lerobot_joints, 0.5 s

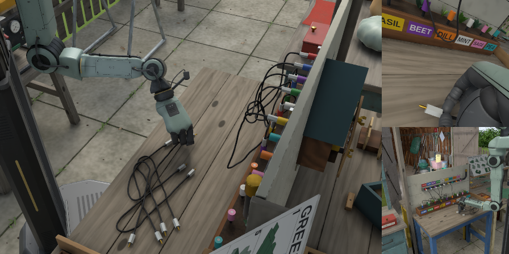R joints 22 -10 100 -33 -67 71, 428 -242 23, 13 -2 -99, 10 -99 3, 0, tips 22 44 129, 25 62 130, 8 54 76, -14 52 67. Torso joints 822. Base. Camera 163 -1175 980, 21 70 -68, 96 -29 0
{"j1.pos": 22.4, "j2.pos": -9.9, "j3.pos": 100.3, "j4.pos": -32.8, "j5.pos": -67.4, "j6.pos": 70.7, "grip.pos": 0, "thumb_x.pos": 21.7, "thumb_y.pos": 43.9, "thumb_z.pos": 128.5, "index_x.pos": 25.3, "index_y.pos": 62.0, "index_z.pos": 130.5, "middle_x.pos": 8.2, "middle_y.pos": 53.8, "middle_z.pos": 75.8, "ring_x.pos": -14.2, "ring_y.pos": 51.8, "ring_z.pos": 67.2, "t1.pos": 822.1, "forward.pos": 0.0, "left.pos": 0.0, "turn_left.pos": 0.0}

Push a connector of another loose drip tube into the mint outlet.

{"j1.pos": 10.1, "j2.pos": -3.8, "j3.pos": 97.5, "j4.pos": -34.3, "j5.pos": -74.6, "j6.pos": 76.0, "grip.pos": 0, "thumb_x.pos": 25.0, "thumb_y.pos": 65.2, "thumb_z.pos": 116.4, "index_x.pos": 29.8, "index_y.pos": 42.5, "index_z.pos": 116.8, "middle_x.pos": 8.2, "middle_y.pos": 53.8, "middle_z.pos": 77.3, "ring_x.pos": -13.3, "ring_y.pos": 51.3, "ring_z.pos": 68.7, "t1.pos": 822.1, "forward.pos": 0.0, "left.pos": 0.0, "turn_left.pos": 0.0}
